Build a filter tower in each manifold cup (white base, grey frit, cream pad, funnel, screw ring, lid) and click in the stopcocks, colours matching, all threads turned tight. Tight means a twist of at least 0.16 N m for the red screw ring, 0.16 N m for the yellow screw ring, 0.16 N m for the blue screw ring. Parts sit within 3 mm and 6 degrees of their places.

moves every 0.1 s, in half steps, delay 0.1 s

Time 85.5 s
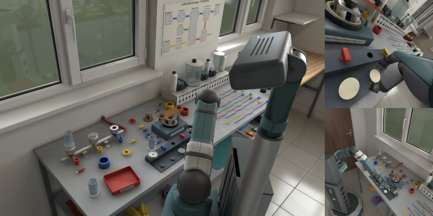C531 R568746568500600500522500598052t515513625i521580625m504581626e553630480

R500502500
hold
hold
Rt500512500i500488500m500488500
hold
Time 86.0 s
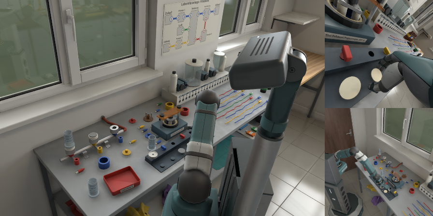C531 R568748568500600500522500598052t515513625i521580625m504581626e553631480

R500502500t500511500i500490500m500492500
Rt500500499i500499500m500499500
Rt500504499i500498499m500498499
Rt501506499i499497499
R498488499i499496499
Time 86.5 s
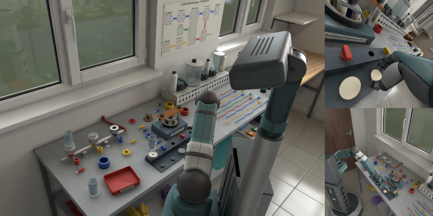C531 R568748568500600500522500598036t515520625i521571626m504571626e553631481

R499468497t500507499
R496444498
R491426496500498500500t500506499
R474428486500494500500
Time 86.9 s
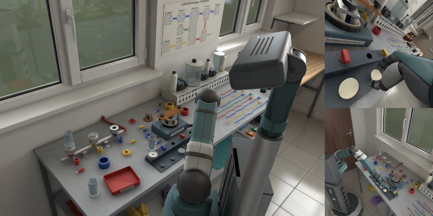C531 R568742568500600500522500598035t515521625i521571625m504571626e552627478

R446448473500492500500
R423470462500488500500
R406482456500484500500
R396486454498482499500
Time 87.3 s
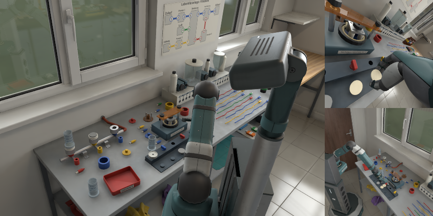C531 R558731563500600500516500599035t515521625i521571625m504571626e547616472

R393486455497482501500
R391486459499480502500
R388486461500480500500
R387486463500478500500
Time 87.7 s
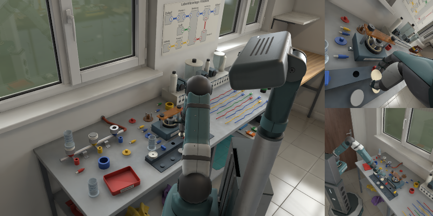C531 R537728553500600500503500600035t515521625i521571625m504571626e538609466

R385486467500478500500
R385486471499478502500
R385486473497478501500
R384486475498476499500
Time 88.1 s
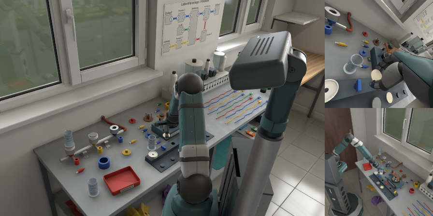C531 R515725546500600500487500599035t515521625i521571625m504571626e529605462

R383486477500476500500
R381488480499478502500
R380488484499478502500
R381490487500478500500
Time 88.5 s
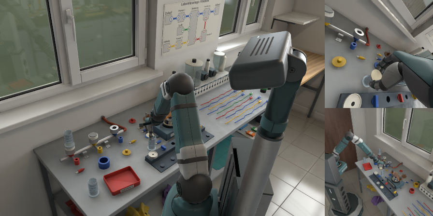C531 R488722541500600500469500595035t515521625i521571625m504571626e518604458

R382492489500478500500
R381492491500480500500
R381492496501480503500
R382490498501482503500
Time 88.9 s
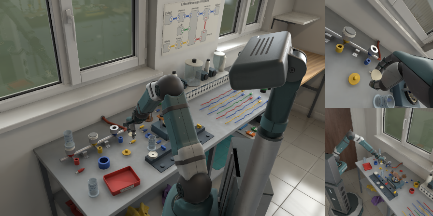C531 R467720540501600500456501590035t515521625i521571625m504571626e511607458

R383490501500482500500
R381490505500484500500
R382492507501484503500
R386492509501486503500
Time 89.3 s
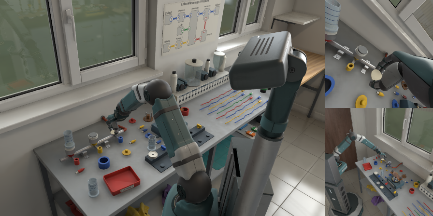C531 R443718540501600499444501583035t515521625i521571625m504571626e501613459

R391494511500488500500
R411504512500490500500t499506499i500496500m500497499
R436522510502492501500
R463528505
